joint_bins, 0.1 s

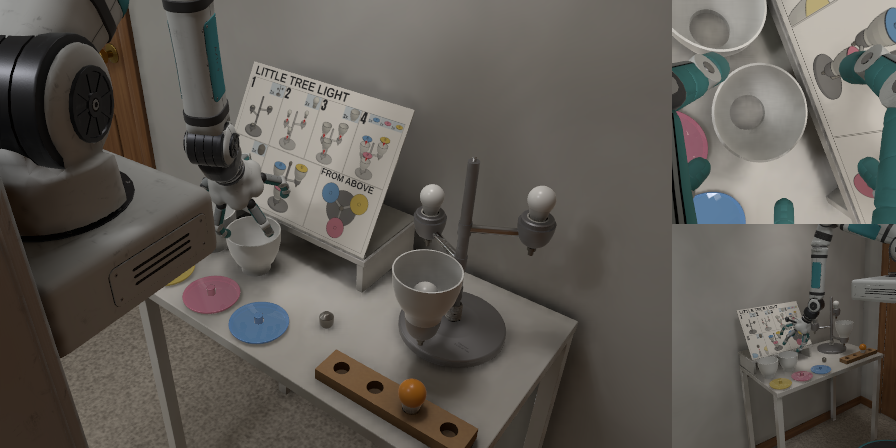R joints -23 56 119 0 -31 100, 558 210 178, 54 23 -81, 25 -96 -10, 124, tips 0 -70 147, 67 -21 146, 41 57 147, -41 57 147, -67 -21 146. Torso joints 870. Base. Camera -235 -526 845, 69 46 -55, 56 -83 0

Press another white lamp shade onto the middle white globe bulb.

128 128 128 128 128 128 201 128 128 128 128 128 128 128 128 128 128 128 128 128 128 128 128 128 128 128
